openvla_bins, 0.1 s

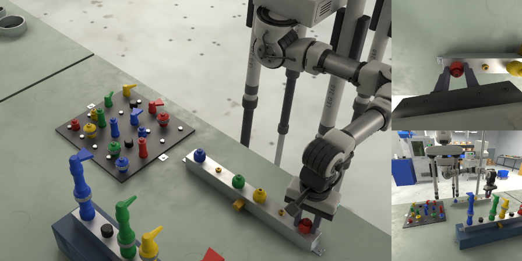R 258 219 1112, 1 74 67, -86 -34 38, 32. Base. Camera 966, 0 -74 -67

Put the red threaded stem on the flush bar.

128 128 128 128 128 128 106 128 128 128
